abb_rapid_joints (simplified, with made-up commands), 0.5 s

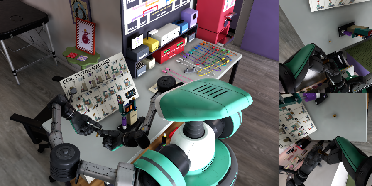R joints 89 10 -98 123 17 -93 -96, 421 128 1071, 89 43 17, 23 -10 -97, 0, tips 15 36 124, 16 57 125, 6 45 63, -10 43 56, -22 42 51. L joints 108 37 -106 73 139 -98 56, 441 116 1078, -86 -44 -26, -31 4 95, 11, tips 15 -28 124, 15 -66 125, 6 -43 69, -10 -41 61, -22 -40 55. Torso joints 279. Base. Camera -223 566 1950, 51 -56 -65, -74 -67 0
T_ROB_R: MoveAbsJ [89.1,9.8,-97.6,123.5,17.3,-93.5,-96.2], v10, fine, tool0;
T_ROB_R: g_MoveTo 0.1;
T_ROB_R: Set_thumb [15.1,35.9,123.9];
T_ROB_R: Set_index [15.9,57.1,125.3];
T_ROB_R: Set_middle [6.4,44.8,62.5];
T_ROB_R: Set_ring [-10.0,43.0,55.7];
T_ROB_R: Set_little [-21.9,42.1,50.6];
T_ROB_L: MoveAbsJ [108.2,37.2,-106.5,72.7,138.9,-98.4,55.7], v10, fine, tool0;
T_ROB_L: g_MoveTo 11.5;
T_ROB_L: Set_thumb [15.0,-28.1,124.3];
T_ROB_L: Set_index [15.2,-65.9,125.1];
T_ROB_L: Set_middle [6.4,-43.3,68.7];
T_ROB_L: Set_ring [-10.2,-40.6,60.5];
T_ROB_L: Set_little [-22.2,-40.2,55.1];
Set_torso [278.9];
Set_base [0.0,0.0,0.0];

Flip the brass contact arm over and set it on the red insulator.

T_ROB_R: g_MoveTo 0.5;
T_ROB_R: Set_thumb [17.0,52.5,117.7];
T_ROB_R: Set_index [18.8,40.9,118.7];
T_ROB_R: Set_middle [6.3,44.9,63.2];
T_ROB_R: Set_ring [-10.1,43.2,55.6];
T_ROB_R: Set_little [-21.5,42.1,50.5];
T_ROB_L: MoveAbsJ [107.5,34.4,-105.9,65.4,138.6,-101.9,52.9], v60, fine, tool0;
T_ROB_L: g_MoveTo 11.0;
T_ROB_L: Set_thumb [15.1,-28.0,124.3];
T_ROB_L: Set_index [15.0,-66.0,124.8];
T_ROB_L: Set_middle [6.4,-43.3,73.7];
T_ROB_L: Set_ring [-10.2,-40.6,64.2];
T_ROB_L: Set_little [-20.7,-39.1,59.7];
Set_base [0.1,0.0,0.0];
